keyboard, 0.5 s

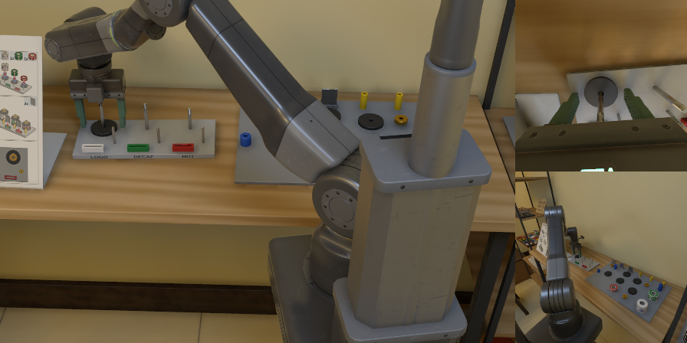R -327 940 1352, 0 100 1, 100 0 3, 74. Base. Camera 975, 1 62 78, 100 -1 0

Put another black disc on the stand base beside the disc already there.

> d21 r71 s1
